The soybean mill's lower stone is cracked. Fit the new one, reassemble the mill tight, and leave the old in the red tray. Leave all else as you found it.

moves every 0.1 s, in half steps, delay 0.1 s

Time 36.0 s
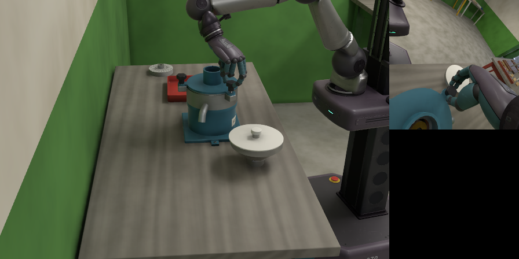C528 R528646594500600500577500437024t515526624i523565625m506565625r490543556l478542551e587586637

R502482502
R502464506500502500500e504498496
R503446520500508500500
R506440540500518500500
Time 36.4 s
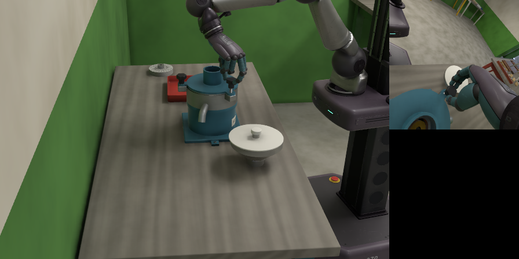C528 R529642594500600500577500436024t515526624i523565625m506565625r490543556l478542551e588586637

R507442572500530500500
R513450602500542500500
R516466619500550500500
R516480627500554500500
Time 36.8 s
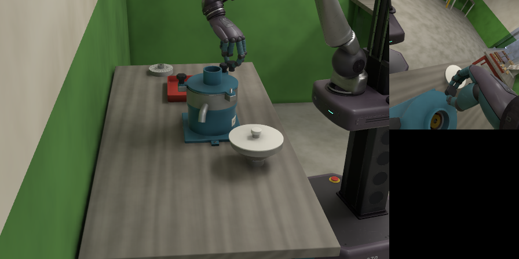C528 R529633607500600500564500423024t515526624i523565625m506565625r490543556l478542551e593581642

R516498629500558500500t501516496i499493498m500492497
R516510629500562500500t501518495i499491498m499491497
R516526627500566500500t501520494m499490496
R516538625500568500500
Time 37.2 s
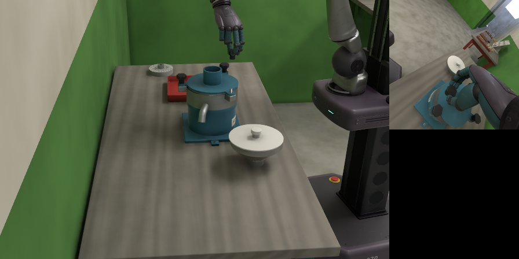C528 R531633629500600500533500406023t515527624i524565625m506565625r490543556l478542551e605574651

R515554617500568500500i498491497
R515568609500568500500m500489496
R513584598502568500500
R512594588502566500500e520494503
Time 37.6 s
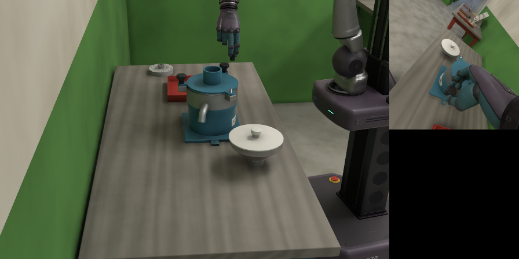C528 R533643649500600499492499400023t515527624i523565625m506565625r490543556l478542551e613571656

R511604572502564500500
R509612560500562502500
R508620546500560502500
R506622536502556502500
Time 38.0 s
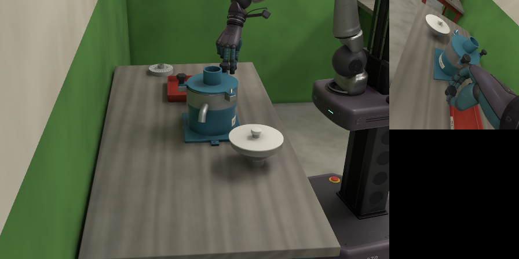C528 R534662661500600499455499411023t515527624i523565625m506565625r490543556l478542551e615570657

R505620524502548500500
R505614514502540500500
R504594508502526500500
R502568504502516500500
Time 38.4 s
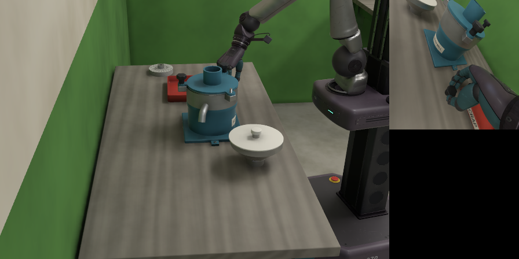C528 R534682665500600500432500427023t515527624i523565625m506565625r490543556l478542551e609572657

R502538502
R502516500500502502500t500513496i499494498m500493497
hold
Rt500516495i499493498m500492497
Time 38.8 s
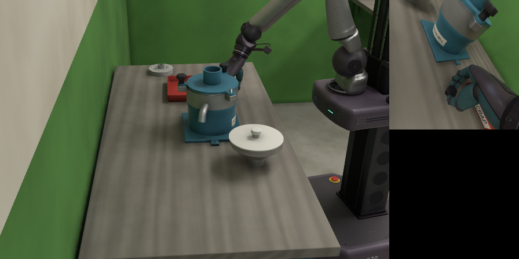C528 R535689665500600500428500430024t515526624i523565625m506565625r490543556l478542551e604574657

Rt501518495i499492498m500491497
Rt501520495i499491498m500490497
Rt500510498i499495499m500495499
R500500500t500499500i499500500m500500499
R500498500t500498500i500502500m500502500
Rt500496500i500504500m500504500
R502484500t500490500i500511500m500513500r500499502l500499501
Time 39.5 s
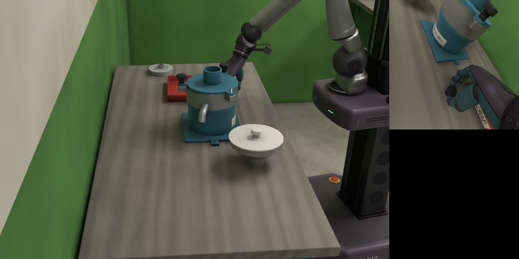C528 R535689665500600500428500430027t515524624i523566625m506566625r490543556l478542551e605574658

R502464500500504500500t500490500i500511500r500496504l501498505
R500432498500510500500t500495500m500507500r500499505l500499503
R496404494500522500500r500499503l501499505
R489386486500532500500r500501504l501499504
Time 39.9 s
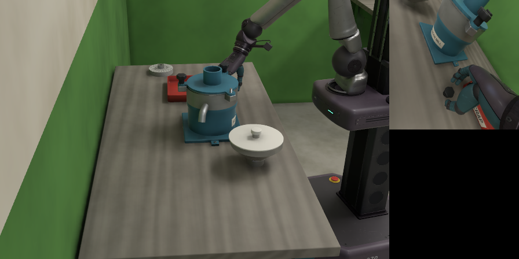C528 R534684665500600500427500432048t515515624i523578625m506578625r490541560l478540555e609572657

R481378477500540500500
R472378467498546500500r500500503l500500502
R462382458498550500500l500500501
R454390448500554500500r500500502
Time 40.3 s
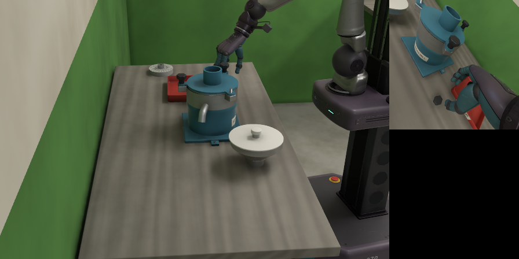C528 R532664662500600500414500449048t515516624i523578625m506578625r490541564l479539559e627568658

R445400436500556500500r500499501
R437410429500558502500r500499501
R430420421500560502500
R426432415500560502500
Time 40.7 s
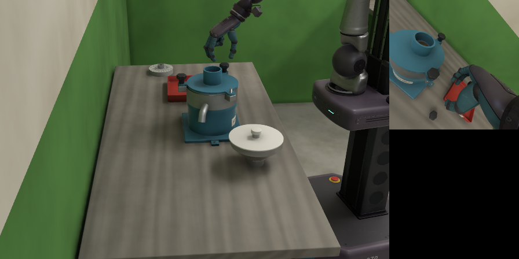C528 R523646651501600500402501479048t515516624i523578625m506578625r490540566l478539559e633568659

R422444412500560502500
R420458408500558502500e424518423
R418472406500556502500
R417488404500552502500
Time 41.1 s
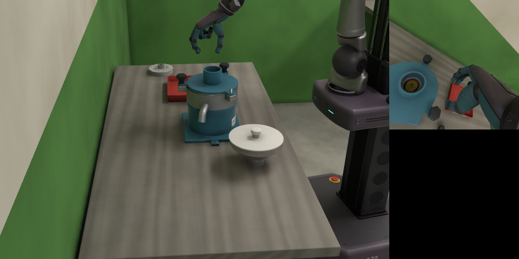C528 R510636636500600501401500514048t515516624i523578625m506578625r490540566l479539559e623569651

R417506404498550502500
R426528413498544500500
R439552431500536500500
R460564456500526500500
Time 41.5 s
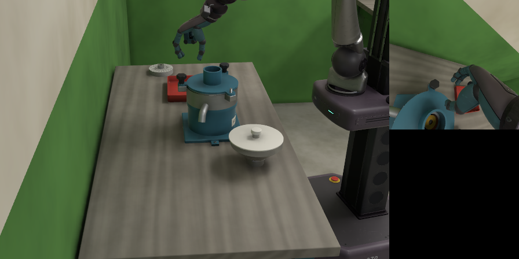C528 R496636618500600500409500542048t515516624i523578625m506578625r490540566l479539559e608577633

R481564477
R494548492498506502500
R500526500
hold
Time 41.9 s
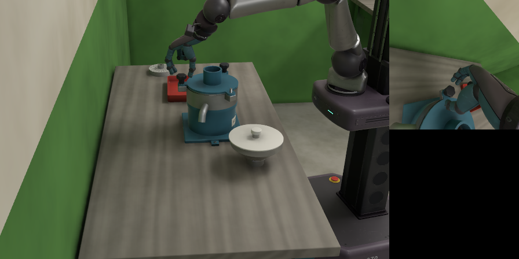C528 R491646612500600500415500553048t515516624i523578625m506578625r490540566l479539559e601584625

hold
hold
hold
R487500525
R474502543
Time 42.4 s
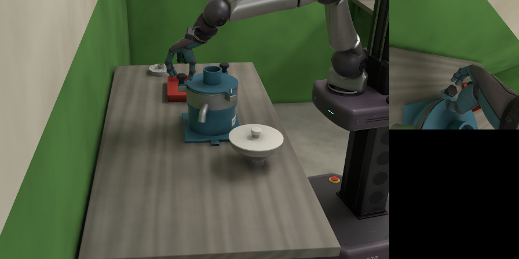C528 R491648612500600500415500553048t515516624i523578625m506578625r490540566l479539559e601584624

R470502547
R476500537
R475500527t500508500
R473500519t501512500
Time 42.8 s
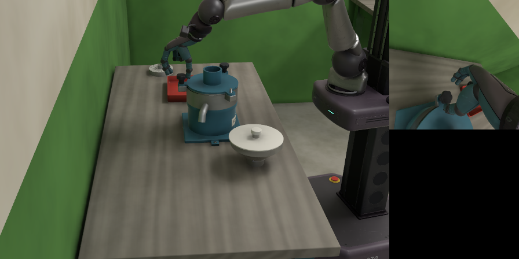C528 R487648618500600500415500553058t514506624i523578625m506578625r490540566l479539559e597585626

R470500503t505515500
R472500491t509517501
R479500477t511514500
R489500470t513508500
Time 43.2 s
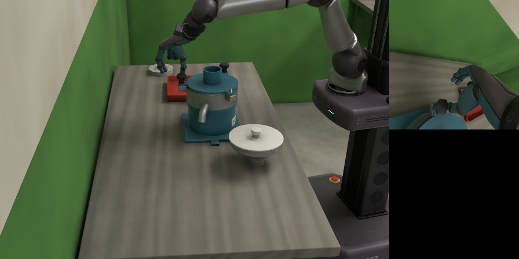C528 R482648620500600500415500553047t507516623i523578625m506578625r490540566l479539559e593587626

R503500468500502500500t511500501
R513498471t506495501
R521498481t502492501
R526498491t499491501
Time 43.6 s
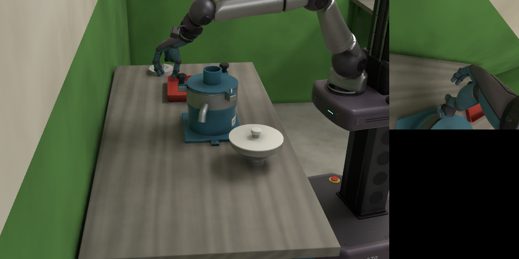C528 R481648615500600500415500553037t521526624i523578625m506578625r490540566l479539559e592589624

R528498505t496490501
R529498515t493490501
R523498525t490490501
R515500531t488492500
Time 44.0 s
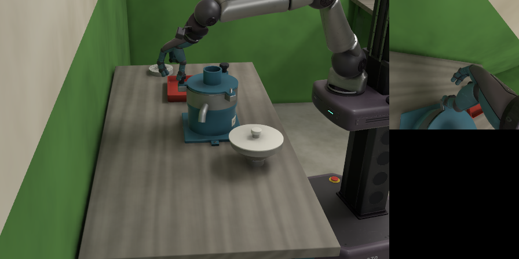C528 R485648613500600500415500553045t526518624i523578625m506578625r490540566l479539559e596587624

R504500536t487498500
R492500534t488504499
R481498527t491509499
R475498517t496512499
